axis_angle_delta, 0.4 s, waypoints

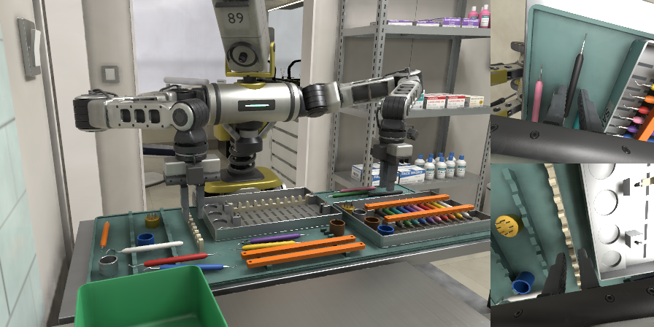R 456 -259 52, 0 0 -100, -2 100 0, 18. L 378 286 38, 0 0 -100, 100 0 0, 18. Base. Camera 1213 -380 370, -92 29 -27, 30 95 0

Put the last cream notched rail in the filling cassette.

right position: -1.8 0.0 -2.3; rotation: 0.14 0.43 -0.89 0.6; gripper: 1.7
left position: 0.0 0.0 0.0; rotation: 0.27 -0.50 -0.83 0.2
base: 0.0 0.0 0.0
